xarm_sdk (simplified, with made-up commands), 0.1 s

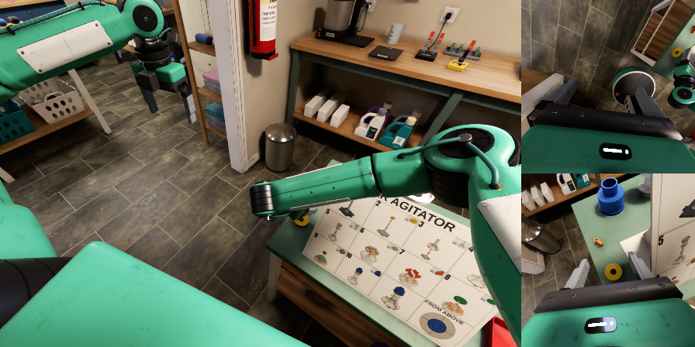R 566 72 124, 65 -38 -65, -50 -86 1, 75. L 501 439 391, -1 0 -100, -1 -100 0, 110. Base. Camera 129 35 700, 63 27 -73, 39 -92 0
right.set_servo_cartesian([565.8, 71.6, 124.2, 179.5, -49.1, -30.0])
right.set_gripper_position(580)
left.set_servo_cartesian([500.9, 439.2, 391.2, -179.9, 0.6, -0.4])
left.set_gripper_position(850)
base.move(0.0, 0.0, 0.0)

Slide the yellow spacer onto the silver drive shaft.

right.set_servo_cartesian([563.7, 69.6, 86.0, 179.9, -52.0, -42.0])
left.set_servo_cartesian([500.7, 439.1, 391.5, -179.9, 0.6, -0.4])
